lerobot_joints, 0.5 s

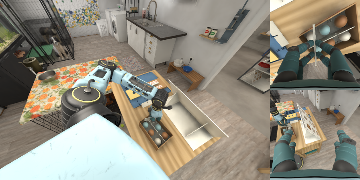R joints 12 41 23 113 -87 90 -127, 477 -287 391, 47 73 -49, 84 -54 -2, 112, tips 19 -66 131, 19 66 131, -19 66 131, -19 -66 131. L joints 62 58 -89 124 64 -79 124, 362 187 132, 2 0 -100, -56 -83 -1, 0, tips 19 7 131, 19 -9 132, -19 -7 131, -19 10 131. Torso joints 849. Base. Head 52 49. Camera 102 61 706, 41 52 -75, 78 -62 0
{"right_j1.pos": 11.6, "right_j2.pos": 40.9, "right_j3.pos": 22.6, "right_j4.pos": 112.8, "right_j5.pos": -87.0, "right_j6.pos": 90.2, "right_j7.pos": -127.4, "right_grip.pos": 100, "right_thumb_x.pos": 18.6, "right_thumb_y.pos": -65.9, "right_thumb_z.pos": 131.2, "right_index_x.pos": 18.6, "right_index_y.pos": 65.7, "right_index_z.pos": 131.2, "right_middle_x.pos": -18.6, "right_middle_y.pos": 65.7, "right_middle_z.pos": 131.2, "right_ring_x.pos": -18.6, "right_ring_y.pos": -65.7, "right_ring_z.pos": 131.2, "left_j1.pos": 61.9, "left_j2.pos": 58.2, "left_j3.pos": -88.7, "left_j4.pos": 124.0, "left_j5.pos": 63.7, "left_j6.pos": -79.1, "left_j7.pos": 124.3, "left_grip.pos": 0, "left_thumb_x.pos": 19.5, "left_thumb_y.pos": 7.0, "left_thumb_z.pos": 131.3, "left_index_x.pos": 18.6, "left_index_y.pos": -9.2, "left_index_z.pos": 131.5, "left_middle_x.pos": -18.6, "left_middle_y.pos": -7.0, "left_middle_z.pos": 131.3, "left_ring_x.pos": -18.6, "left_ring_y.pos": 9.5, "left_ring_z.pos": 131.1, "t1.pos": 849.1, "forward.pos": 0.0, "left.pos": 0.0, "turn_left.pos": 0.0, "pan.pos": 51.5, "tilt.pos": 48.8}

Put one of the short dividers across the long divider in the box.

{"right_j1.pos": 11.7, "right_j2.pos": 40.9, "right_j3.pos": 22.6, "right_j4.pos": 112.8, "right_j5.pos": -87.0, "right_j6.pos": 90.2, "right_j7.pos": -127.4, "right_grip.pos": 100, "right_thumb_x.pos": 18.6, "right_thumb_y.pos": -65.8, "right_thumb_z.pos": 131.2, "right_index_x.pos": 18.6, "right_index_y.pos": 65.7, "right_index_z.pos": 131.2, "right_middle_x.pos": -18.6, "right_middle_y.pos": 65.7, "right_middle_z.pos": 131.2, "right_ring_x.pos": -18.6, "right_ring_y.pos": -65.7, "right_ring_z.pos": 131.2, "left_j1.pos": 59.8, "left_j2.pos": 57.6, "left_j3.pos": -88.9, "left_j4.pos": 127.8, "left_j5.pos": 59.1, "left_j6.pos": -79.6, "left_j7.pos": 150.2, "left_grip.pos": 0, "left_thumb_x.pos": 19.7, "left_thumb_y.pos": 4.7, "left_thumb_z.pos": 130.5, "left_index_x.pos": 18.6, "left_index_y.pos": -5.4, "left_index_z.pos": 130.5, "left_middle_x.pos": -18.6, "left_middle_y.pos": -4.3, "left_middle_z.pos": 130.3, "left_ring_x.pos": -18.6, "left_ring_y.pos": 6.3, "left_ring_z.pos": 130.6, "t1.pos": 848.8, "forward.pos": 0.0, "left.pos": 0.0, "turn_left.pos": 0.0, "pan.pos": 51.5, "tilt.pos": 48.8}
